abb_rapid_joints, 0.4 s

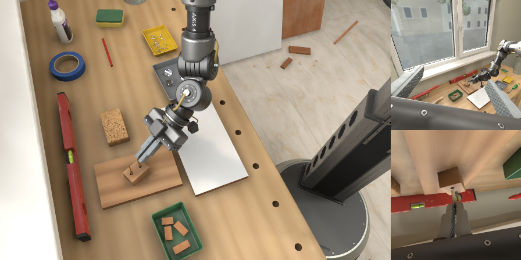R joints 9 85 -79 102 37 -35 94, 385 -651 975, 73 -36 -58, 45 90 0, 5. L joints 110 52 -100 144 0 -11 -93, 382 25 1453, 18 -98 -7, -95 -16 -27, 110. Torso joints 929. Camera 656 -409 1710, -47 -17 -86, -40 92 3
T_ROB_R: MoveAbsJ [9.4,84.5,-78.9,102.3,37.0,-35.3,93.9], vmax, fine, tool0;
T_ROB_R: g_MoveTo 4.7;
T_ROB_L: MoveAbsJ [109.8,51.5,-100.0,143.8,0.0,-11.3,-93.1], vmax, fine, tool0;
T_ROB_L: g_MoveTo 110.0;
Set_torso [929.0];

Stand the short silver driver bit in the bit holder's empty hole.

T_ROB_R: MoveAbsJ [9.0,82.8,-79.0,100.5,38.2,-35.1,93.0], vmax, fine, tool0;
T_ROB_R: g_MoveTo 0.2;
